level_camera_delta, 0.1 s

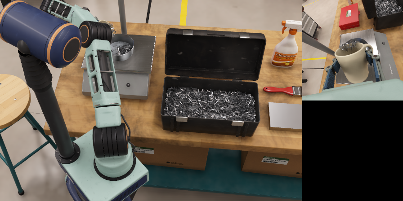R -228 1265 1291, 70 71 13, 9 8 -99, 73. Camera 2282, -2 81 59, 100 2 0

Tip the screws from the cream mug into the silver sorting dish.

R498508500501500519490
